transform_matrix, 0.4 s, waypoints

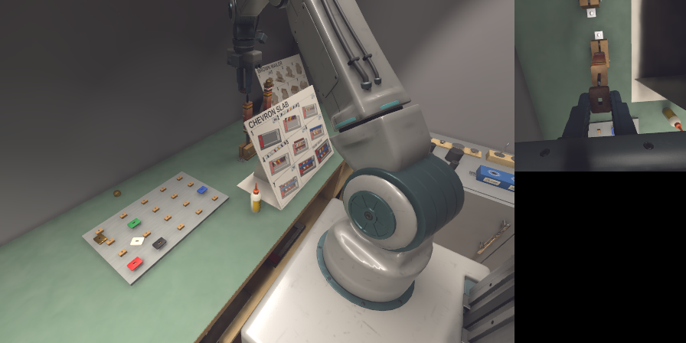R 596 -321 288, 0 -1 -100, -100 1 0, 22. Base. Camera 82 300 562, 46 -63 -62, -80 -60 1
matrix: -0.010 -1.000 0.005 0.596 -1.000 0.010 -0.006 -0.321 0.006 -0.005 -1.000 0.288; gripper: 0.022
base: 0.000 0.000 0.000

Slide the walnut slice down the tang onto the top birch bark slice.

matrix: -0.009 -1.000 0.006 0.596 -1.000 0.009 -0.005 -0.334 0.005 -0.006 -1.000 0.277; gripper: 0.013
base: 0.000 0.000 0.001
